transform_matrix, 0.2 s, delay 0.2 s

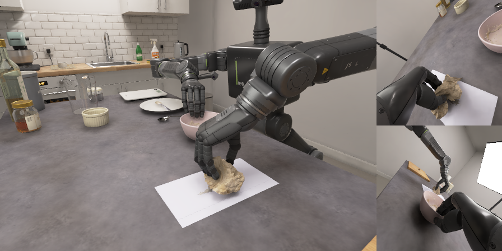R 422 117 952, 21 48 -85, 33 78 53, 0, tips 15 38 124, 20 52 125, 4 53 126, -13 60 121, -27 49 109. L 562 392 941, -1 1 -100, -82 57 1, 11, tips 15 -29 125, 21 -55 126, 4 -55 126, -12 -49 122, -27 -50 109. Camera 808 702 1188, -47 -80 -37, -86 51 -2
right matrix: -0.921 0.328 0.211 0.422 0.390 0.783 0.484 0.117 -0.006 0.528 -0.849 0.952; gripper: 0.000; thumb: 0.015 0.038 0.124; index: 0.020 0.052 0.125; middle: 0.004 0.053 0.126; ring: -0.013 0.060 0.121; little: -0.027 0.049 0.109
left matrix: -0.574 -0.819 -0.012 0.562 -0.819 0.574 0.005 0.392 0.002 0.013 -1.000 0.941; gripper: 0.011; thumb: 0.015 -0.029 0.125; index: 0.021 -0.055 0.126; middle: 0.004 -0.055 0.126; ring: -0.012 -0.049 0.122; little: -0.027 -0.050 0.109

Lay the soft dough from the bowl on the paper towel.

right matrix: -0.920 0.329 0.211 0.423 0.391 0.782 0.485 0.117 -0.005 0.529 -0.849 0.951; thumb: 0.016 0.053 0.118; index: 0.020 0.043 0.121; middle: 0.004 0.047 0.123; ring: -0.013 0.059 0.121; little: -0.027 0.050 0.109
left matrix: -0.574 -0.819 -0.006 0.561 -0.819 0.574 -0.001 0.391 0.005 0.004 -1.000 0.928; gripper: 0.000; thumb: 0.015 -0.034 0.124; index: 0.021 -0.053 0.125; middle: 0.004 -0.053 0.125; ring: -0.012 -0.048 0.121
